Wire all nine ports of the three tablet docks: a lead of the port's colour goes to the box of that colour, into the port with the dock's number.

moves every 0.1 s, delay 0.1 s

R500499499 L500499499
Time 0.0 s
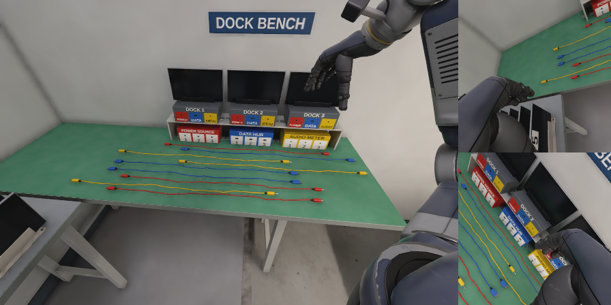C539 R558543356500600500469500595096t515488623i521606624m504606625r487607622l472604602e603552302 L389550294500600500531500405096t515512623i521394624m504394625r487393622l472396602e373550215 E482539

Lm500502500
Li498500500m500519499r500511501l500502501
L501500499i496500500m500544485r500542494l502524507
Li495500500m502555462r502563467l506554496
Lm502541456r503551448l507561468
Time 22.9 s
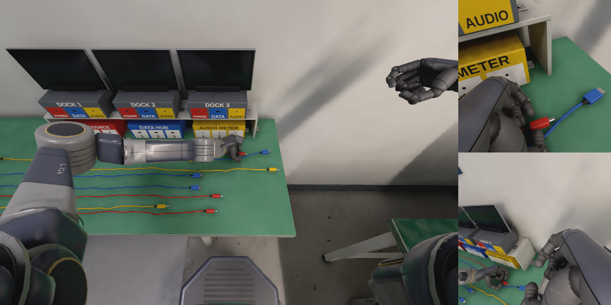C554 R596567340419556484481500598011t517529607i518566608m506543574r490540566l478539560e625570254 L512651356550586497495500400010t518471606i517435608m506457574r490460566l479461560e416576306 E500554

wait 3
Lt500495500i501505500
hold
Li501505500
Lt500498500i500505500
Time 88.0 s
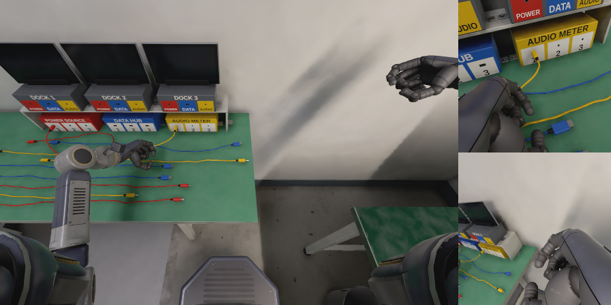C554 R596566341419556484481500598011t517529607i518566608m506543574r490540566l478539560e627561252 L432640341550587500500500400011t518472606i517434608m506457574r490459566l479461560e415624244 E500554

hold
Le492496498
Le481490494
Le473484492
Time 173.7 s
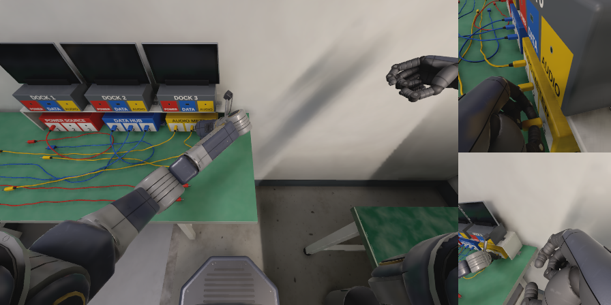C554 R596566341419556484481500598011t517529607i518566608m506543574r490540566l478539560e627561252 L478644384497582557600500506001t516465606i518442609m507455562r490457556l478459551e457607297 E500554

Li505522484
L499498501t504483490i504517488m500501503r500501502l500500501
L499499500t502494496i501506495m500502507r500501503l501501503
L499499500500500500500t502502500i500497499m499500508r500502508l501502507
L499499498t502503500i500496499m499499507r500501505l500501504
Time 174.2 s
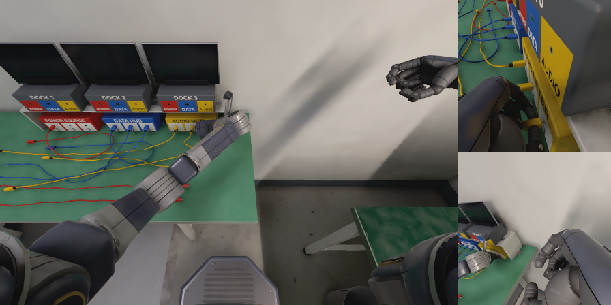C554 R596566341419556484481500598011t517529607i518566608m506543574r490540566l478539560e627561252 L478644384497582557600500506000t516465606i518442608m507457567r490458558l478459553e457607297 E500554

L499499496499501500500i500496499m500500502l500501502
L499501491497502500500t501502501i500498500m500500502r500500503l500500502
L499501486496503500500m500500502r500500502
L499501486496504500500i500501500r500500502
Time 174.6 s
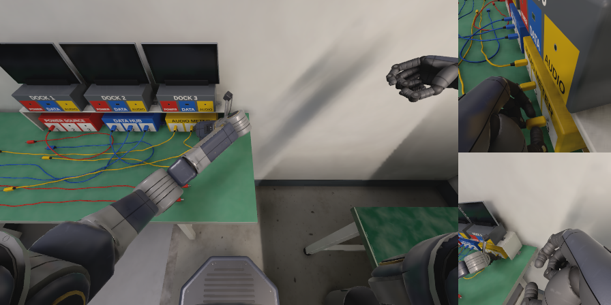C554 R596566341419556484481500598011t517529607i518566608m506543574r490540566l478539560e627561251 L478644381498583555600500504006t518468606i518438608m506456572r490459564l478461558e456608296 E500554

L499501488496504500500m500500502r500500502l500500501
L499501492
Lr500501501l501500501
hold
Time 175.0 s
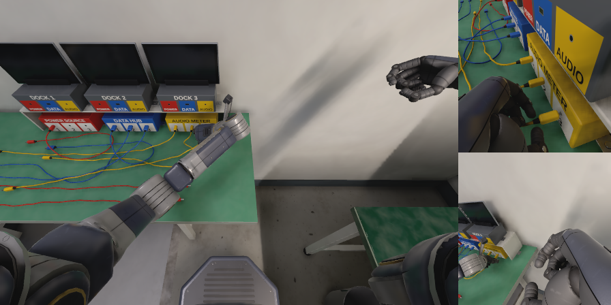C554 R596566341419556484481500598011t517529607i518566608m506543574r490540566l478539560e627561251 L478645377501586551600500499006t518468607i518439608m506456574r490459566l478461559e453611293 E500554

hold
Lt499495499i500505500
hold
Li500505500
Lt500498500i500505500
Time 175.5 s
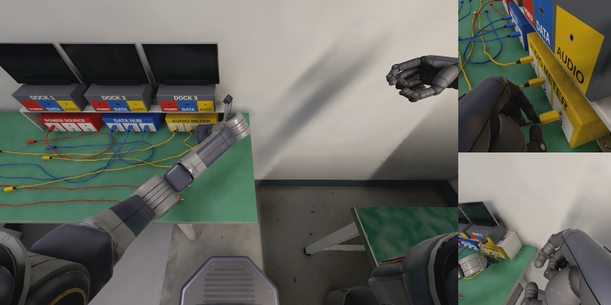C554 R596566341419556484481500598011t517529607i518566608m506543574r490540566l478539560e627561251 L478645377500586551600500499001t517465606i518442608m506456574r490460566l479461559e453611293 E500554

Li500505500
Lt500499501i500500499
L499499500t501499499i501504498
Lt501492495i502510494m500500497r500500497l500500498
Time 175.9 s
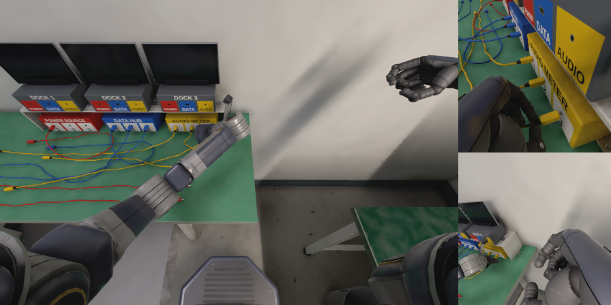C554 R596566341419556484481500598011t517529607i518566608m506543574r490540566l478539560e627561251 L478645377500586551600500499000t517463607i519445608m506456574r490460566l479461559e453611293 E500554

Lt502487492i503515492
Lt502486491i503514491m500500497r500500497l500500497
Lt502486492i503514491m500500497r500500497
Lm500500497r500500497l501499498
Lm500500497r500500497l501499498
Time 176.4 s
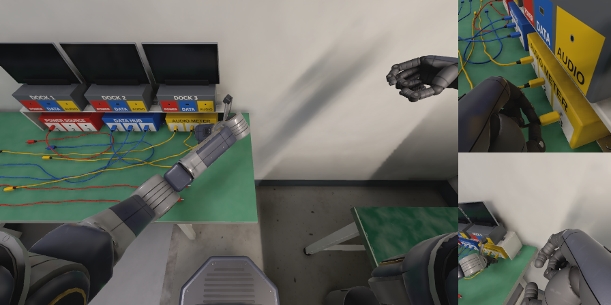C554 R596566341419556484481500598011t517529607i518566608m506543574r490540566l478539560e627561252 L478645377500586551600500499000t517462605i519447607m506456571r490460563l479460557e454611293 E500554

L500499501500499500500i503514491m500500497r500500497l501499498
L501499502500499499500m500500497l500500498
L501498504501498498500t502486492m500500497r500499497l500500498
L501498506501497498500
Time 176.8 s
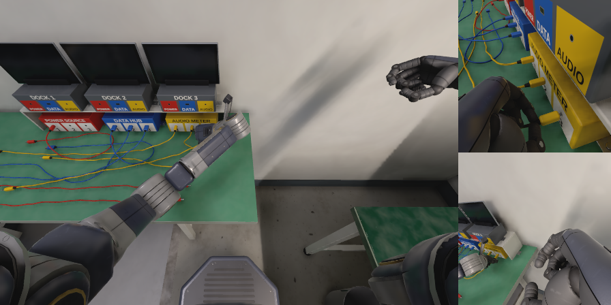C554 R596566341419556484481500598011t517529607i518566608m506543574r490540566l478539560e627561252 L478645377500586551600500501000t517462605i519447607m507456566r490460559l479459554e454610294 E500554

L501498507500497498500m500499498l500499498
L501497509500498498500
L500497511501498498500m500499498r499499499
L501498509
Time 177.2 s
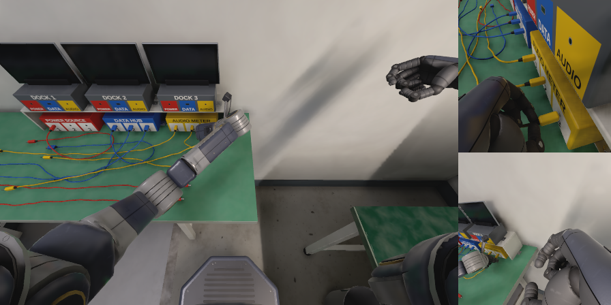C554 R596566341419556484481500598011t517529607i518566608m506543574r490540566l478539560e627561252 L478645379500586551600497505000t516462605i519447607m507455564r490459557l479459552e456608296 E500554

L501497509501499499500
L501497510r500498499
L501497510501500499500
hold
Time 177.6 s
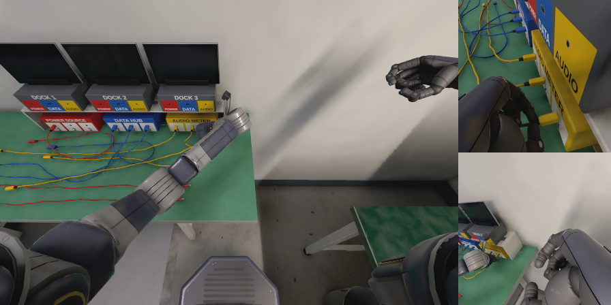C554 R596566342419556484481500598011t517529607i518566608m506543574r490540566l478539560e627561253 L478645380499586550600496508000t516462605i519447607m507455562r490458556l478459551e457607297 E500554

hold
L501497505t503489494i503512493m500500501r500500501
L501497499t502497499i501503497m500501505r500501502l500501501
L501495494t502506502i499492500m500503508r500501505l501502506
